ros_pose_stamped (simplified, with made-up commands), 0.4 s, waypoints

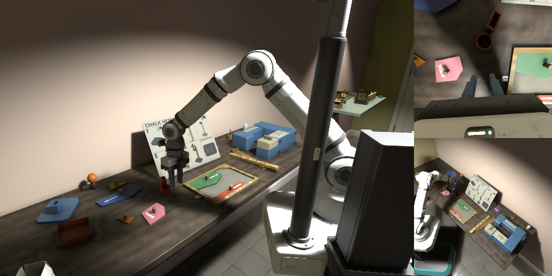R 208 556 89, 0 0 -100, 82 -57 0, 30. Base. Camera -663 365 618, 93 7 -36, 8 -100 1
pose: {position: {x: 0.2083, y: 0.5556, z: 0.0890}, orientation: {x: -0.886, y: -0.465, z: 0.000, w: 0.000}}
gripper: {position: 0.0301}
base: {forward: 0.0000, left: 0.0000, turn_left: 0.000}

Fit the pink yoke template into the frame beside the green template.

pose: {position: {x: 0.1184, y: 0.6194, z: 0.0729}, orientation: {x: -0.884, y: -0.468, z: 0.000, w: 0.000}}
